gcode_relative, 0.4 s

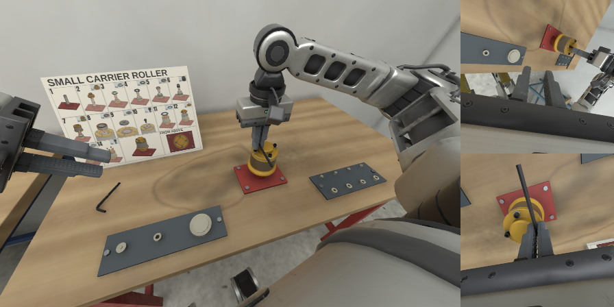R 353 -239 157, 0 0 -100, 22 98 0, 4. L 353 78 240, 1 -71 -71, 0 -71 71, 23. Base. Camera 113 -37 420, 64 -32 -70, -45 -89 0

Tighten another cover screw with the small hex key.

T1 G91 G1 X5.2 Y5.5 Z-0.1 A0.0 B0.0 C-51.5 S0.0
